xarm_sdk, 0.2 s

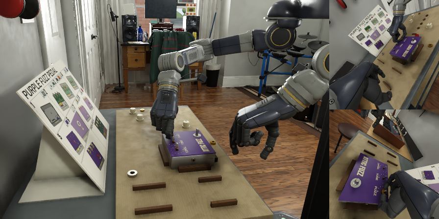R 527 -22 56, -1 -3 -100, 34 94 -3, 5, tips 18 33 106, 18 60 108, 6 45 63, -10 43 56, -22 41 51. L 397 225 131, 2 -1 -100, -91 42 -2, 28, tips 15 -17 124, 15 -76 125, 6 -43 74, -10 -40 66, -21 -39 59. Base. Camera 669 680 405, -17 -93 -34, -99 17 1
right.set_servo_cartesian([527.4, -22.1, 56.5, -178.5, 0.2, 160.1])
right.set_gripper_position(41)
right.move_thumb(17.7, 32.7, 106.3)
right.move_index(18.4, 60.0, 107.8)
right.move_middle(6.4, 44.6, 62.5)
right.move_ring(-10.0, 43.2, 55.9)
right.move_little(-21.7, 41.4, 51.3)
left.set_servo_cartesian([397.4, 225.4, 131.0, -178.7, -0.2, -114.5])
left.set_gripper_position(244)
left.move_thumb(14.9, -17.2, 124.2)
left.move_index(14.8, -76.2, 125.5)
left.move_middle(6.5, -43.3, 74.4)
left.move_ring(-9.6, -39.9, 65.9)
left.move_little(-21.2, -38.7, 59.2)
base.move(0.0, 0.0, 0.0)

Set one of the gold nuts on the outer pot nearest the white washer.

right.set_servo_cartesian([527.5, -22.2, 54.9, -178.5, 0.2, 160.1])
right.set_gripper_position(0)
right.move_thumb(17.9, 38.4, 103.3)
right.move_index(19.5, 53.2, 104.4)
right.move_middle(6.4, 44.6, 62.4)
right.move_ring(-10.1, 43.5, 55.7)
right.move_little(-21.3, 41.4, 51.3)
left.set_servo_cartesian([397.6, 225.6, 131.0, -178.7, -0.2, -114.5])
left.set_gripper_position(243)
left.move_thumb(15.0, -17.8, 124.4)
left.move_middle(6.5, -43.3, 74.6)
left.move_ring(-9.7, -39.8, 65.8)
left.move_little(-21.0, -38.7, 59.3)
base.move(-0.1, 0.0, 0.0)
